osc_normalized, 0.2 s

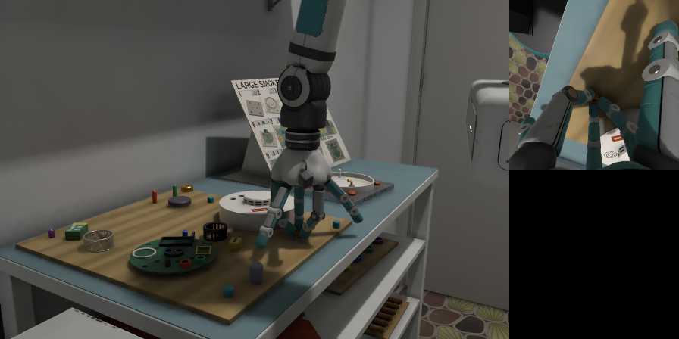R 418 -107 25, 0 0 -100, 84 -55 0, 9, tips 0 -12 146, 109 -36 132, 8 11 146, -7 10 146, -108 -35 133. Base. Camera 187 655 326, 38 -90 -23, -92 -39 0

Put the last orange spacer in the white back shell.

[0.001, -0.001, 0.032, 0.000, 0.000, 0.000, 1.00, 0.000, 0.000, 0.000, -0.007, 0.000, 0.006, 0.000, 0.000, 0.000, 0.000, 0.000, 0.000, 0.026, 0.009, 0.023, 0.000, 0.000, 0.000]
